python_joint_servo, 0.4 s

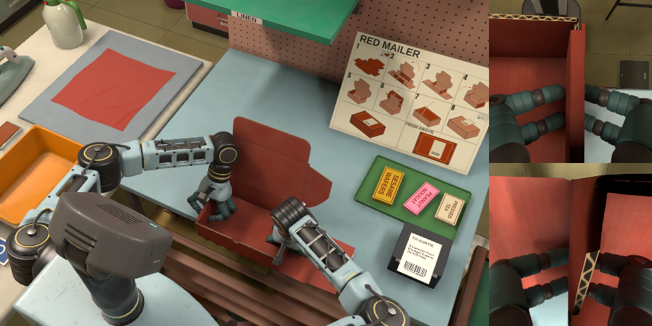R joints 62 37 -79 102 57 -81 -29, 484 -111 824, 20 3 -98, -6 100 2, 0, tips 19 -6 107, 19 6 107, -19 5 107, -19 -7 106. L joints 73 22 -89 68 95 -99 -41, 449 119 834, -44 4 -90, -2 100 5, 11, tips 19 14 109, 19 -13 109, -19 -14 109, -19 14 109. Torso joints 680. Base. Camera -117 -341 2011, 52 31 -79, 48 -88 -3
right.servo_j([1.075, 0.644, -1.383, 1.788, 0.988, -1.422, -0.498])
right.gripper.move(0.000)
right.move_thumb(0.019, -0.006, 0.107)
right.move_index(0.019, 0.006, 0.107)
right.move_middle(-0.019, 0.005, 0.107)
right.move_ring(-0.019, -0.007, 0.106)
left.servo_j([1.279, 0.383, -1.551, 1.194, 1.657, -1.729, -0.712])
left.gripper.move(0.011)
left.move_thumb(0.019, 0.014, 0.109)
left.move_index(0.019, -0.013, 0.109)
left.move_middle(-0.019, -0.014, 0.109)
left.move_ring(-0.019, 0.014, 0.109)
torso.move(0.680)
base.move(0.000, 0.000, 0.000)

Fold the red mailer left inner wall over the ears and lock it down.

right.servo_j([1.071, 0.639, -1.387, 1.777, 0.989, -1.419, -0.502])
right.move_thumb(0.019, 0.003, 0.100)
right.move_index(0.019, -0.008, 0.094)
right.move_middle(-0.019, -0.007, 0.098)
right.move_ring(-0.019, 0.006, 0.097)
left.servo_j([1.276, 0.381, -1.546, 1.181, 1.666, -1.733, -0.725])
left.gripper.move(0.007)
left.move_thumb(0.019, 0.013, 0.109)
left.move_index(0.019, -0.008, 0.109)
left.move_middle(-0.019, -0.009, 0.109)
left.move_ring(-0.019, 0.008, 0.109)
